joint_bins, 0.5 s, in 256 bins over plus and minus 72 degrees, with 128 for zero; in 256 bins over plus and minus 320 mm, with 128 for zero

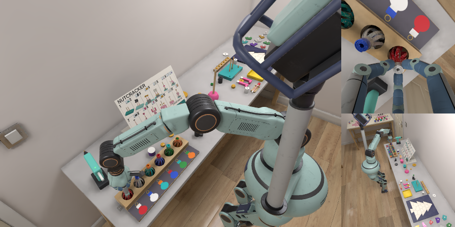R joints -49 54 57 -6 64 -46, 418 502 99, 0 0 -100, -14 99 0, 17, tips 0 -16 146, 14 8 146, -15 9 146. Torso joints 282. Base. Camera -55 686 970, 49 -53 -70, -77 -63 -6

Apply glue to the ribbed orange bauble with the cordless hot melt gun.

128 128 128 128 128 128 55 128 125 128 132 130 129 125 130 128 128 128 128 128
